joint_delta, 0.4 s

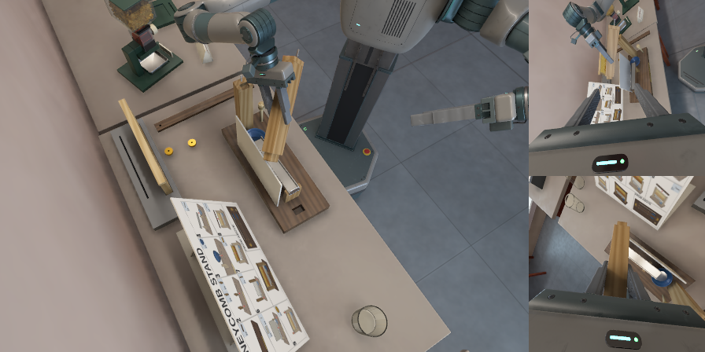R joints 69 46 -48 123 -94 94 80, 552 -163 385, 22 38 -90, -10 -91 -40, 39. L joints 104 60 -77 108 -48 67 -80, 547 169 571, 8 -78 -63, -73 39 -57, 81. Torso joints 870. Base. Camera 1086 12 1178, -39 -16 -91, -40 91 1

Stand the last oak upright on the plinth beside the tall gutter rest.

R607348430306480553656490 L527410478544387438552500 B500500500
